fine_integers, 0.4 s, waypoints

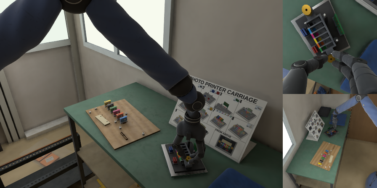R -187 -1033 86, -2 1 -100, -77 -64 1, 10, tips 0 -17 175, 15 15 177, -15 17 178. Base. Camera -692 -567 736, 79 -39 -47, -45 -89 -1
-18689,-103283,8640,28418,-13291,-367,1010,0,-1664,17536,1517,1534,17701,-1517,1657,17760,0,0,0

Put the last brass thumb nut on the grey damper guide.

-18689,-103283,7640,28348,-13262,-399,0,0,130,16734,1517,176,17182,-1517,-13,17062,-9,0,-3
